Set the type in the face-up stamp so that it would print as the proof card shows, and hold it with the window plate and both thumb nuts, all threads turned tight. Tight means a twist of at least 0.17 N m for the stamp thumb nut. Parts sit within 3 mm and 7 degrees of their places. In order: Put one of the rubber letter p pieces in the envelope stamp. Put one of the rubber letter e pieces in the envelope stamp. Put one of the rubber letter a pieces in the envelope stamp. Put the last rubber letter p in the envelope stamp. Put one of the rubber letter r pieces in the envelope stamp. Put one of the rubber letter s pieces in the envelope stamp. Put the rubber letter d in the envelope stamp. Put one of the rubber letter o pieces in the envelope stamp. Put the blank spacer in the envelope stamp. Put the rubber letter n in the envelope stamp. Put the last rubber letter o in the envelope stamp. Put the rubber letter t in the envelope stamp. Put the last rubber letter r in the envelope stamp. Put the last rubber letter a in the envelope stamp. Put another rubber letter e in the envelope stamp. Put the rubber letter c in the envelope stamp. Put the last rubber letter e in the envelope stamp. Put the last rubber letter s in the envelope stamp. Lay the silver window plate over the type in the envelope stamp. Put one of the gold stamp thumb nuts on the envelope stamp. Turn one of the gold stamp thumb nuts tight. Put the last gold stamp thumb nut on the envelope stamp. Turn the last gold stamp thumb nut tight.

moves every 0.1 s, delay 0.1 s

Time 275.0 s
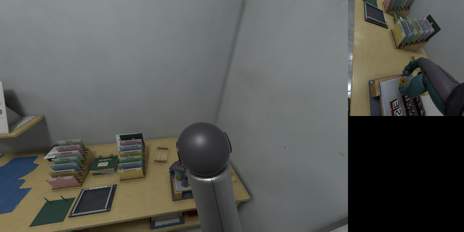C533 R505670346497600503407496536030t515525624i523570626m507570625r490540566l479539560e515548295

R504502498500455499500t500497500i500494500m500495500
R503501499500475500500t499495500m500495500
Rt499507499i500498499m500498499r500500499l500500499
Rt501521495i499493497m499493497r500500497l500500498
Rt503533488i498487495m499488494l501500497
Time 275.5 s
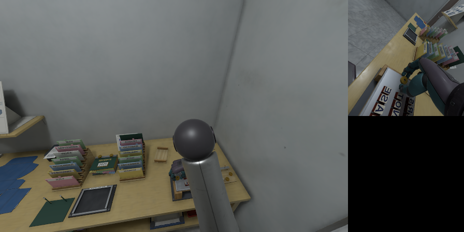C533 R506671345497600502401497488020t516528624i523563625m507564625r490540566l478539559e514551301

Rt503530488m499487494r500500497
R500500500500508500500i498487495r500500497l501501497
R499500500500528501500t502526489r500500497
R499500500499549501500t502524491i498489496m500489495r500500497l500500498
R499500499498564501500t502521492i499490497m500491496r500500497l500500498
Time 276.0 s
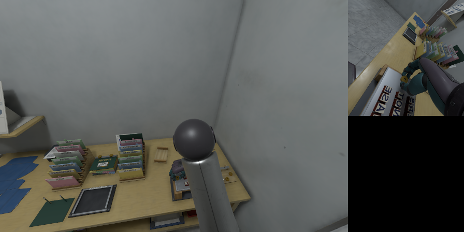C533 R506671345497600502400497500015t515532624i523561624m506562624r490540561l479540555e514550298

R499500500498569502500t502519493i499492498m500492497l500500498
R499500499498569502500t502517494i499493498m500493497r500501498l500501498
R500500499498567502500t502517495i499495498m500495498l500501498e498486459
R501500499498562501500t502516495i499497498m500496498r499501498
R501500498498558501500i499497499r499501499l500501499
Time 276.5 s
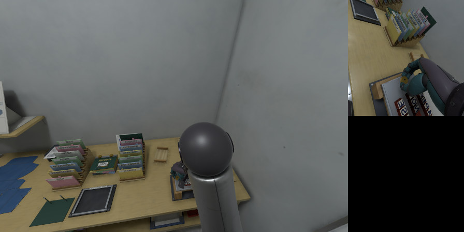C533 R505671346497600502436496576017t514529624i523560624m506562624r491541558l479541552e515543284

R501500498498554501500t502517495
R501501498498553501500t503520493i499494498m500493497r500502499
R501500498498553501500t503521493i499492498
R501500499498555501500t503522492i499490497m499490496
R500500499498561501500t503522493e420542448
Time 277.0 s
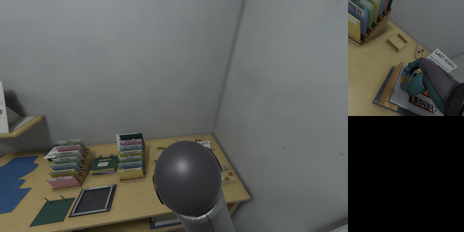C533 R506671345497600501501499600016t515531623i524562625m507563624r490543556l478541551e499547269

R499499499499567502500
R499499499499571501500t502520494i498491497m500491497
R499499499499573501500t502517495i498493498m500492498
R499499499499574501500t501514496i498494498m500494498
R499499499498573501500t501513496m500494498
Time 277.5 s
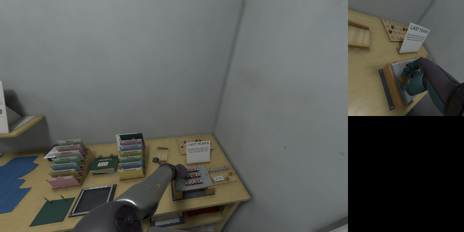C533 R506671346497600502578502562016t515531624i524562625m506563625r490543556l478541551e473567257

R499500499498573502500t501511497i499494498m500495498
R499500499497570502500i499495499
R499500499497563502500t504511497
R500500499497556501500i499496499m500492498
R500500498497552501500m500492498
